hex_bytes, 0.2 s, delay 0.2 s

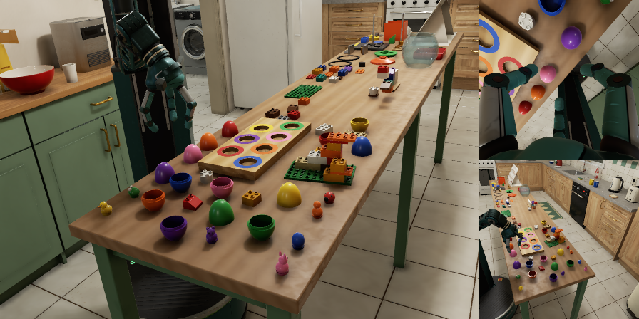R -202 354 1041, 0 100 0, -90 0 44, 78, tips 0 -48 153, 41 24 153, -41 24 153. Base. Camera 487, -3 41 91, 100 8 0

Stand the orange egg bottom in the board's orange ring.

800800800800800800782800800800800800800800800800A3280381F
